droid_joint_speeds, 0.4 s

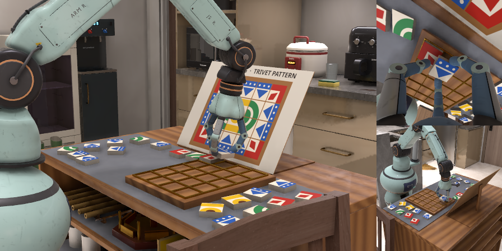R joints 10 37 91 10 52 73, 502 -66 71, -9 13 -99, 0 -99 -13, 47, tips 0 -29 145, 30 14 146, -30 14 146. Torso joints 286. Base. Camera -385 -1038 418, 61 76 -21, 78 -63 0

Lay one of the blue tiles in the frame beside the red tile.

[0.03, 0.02, -0.03, 0.00, 0.02, -0.01, 0.77, 0.000, 0.000, 0.000, 0.000, 0.000, 0.000, 0.000, 0.000, 0.000, 0.000, 0.000, 0.000, 0.000]
